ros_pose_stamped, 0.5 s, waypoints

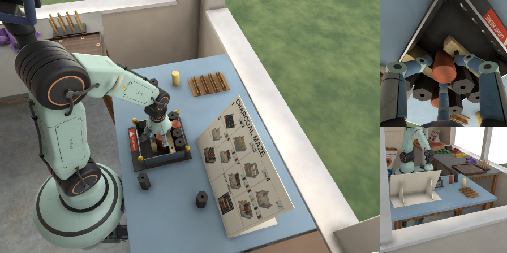R 247 143 79, 0 -2 -100, -19 98 -2, 46, tips 0 -31 146, 28 15 146, -27 15 146. Base. Camera 231 -367 932, 14 53 -84, 97 -24 1
pose: {position: {x: 0.2475, y: 0.1427, z: 0.0790}, orientation: {x: 0.094, y: -0.996, z: 0.009, w: 0.003}}
gripper: {position: 0.0463}
thumb: {thumb_x: 0.0000, thumb_y: -0.0314, thumb_z: 0.1463}
index: {index_x: 0.0277, index_y: 0.0147, index_z: 0.1462}
middle: {middle_x: -0.0266, middle_y: 0.0154, middle_z: 0.1460}
base: {forward: 0.0000, left: 0.0000, turn_left: 0.000}

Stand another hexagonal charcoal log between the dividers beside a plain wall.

pose: {position: {x: 0.2477, y: 0.1480, z: 0.1174}, orientation: {x: 0.087, y: -0.996, z: 0.009, w: 0.002}}
gripper: {position: 0.0500}
thumb: {thumb_x: 0.0000, thumb_y: -0.0342, thumb_z: 0.1463}
index: {index_x: 0.0292, index_y: 0.0167, index_z: 0.1462}
middle: {middle_x: -0.0294, middle_y: 0.0172, middle_z: 0.1460}
